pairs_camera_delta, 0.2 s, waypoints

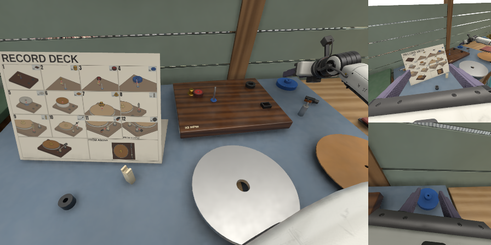R 488 -214 753, 8 -16 98, 100 7 -7, 60. L -365 43 75, 32 -36 88, 94 20 -26, 128. Base. Head -26 44. Camera 431, 0 -72 -69

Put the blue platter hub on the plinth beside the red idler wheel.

R: position x=-1 y=+0 z=+2 rotation rx=+0.0 ry=+0.0 rz=+0.0 | L: position x=+0 y=+0 z=+0
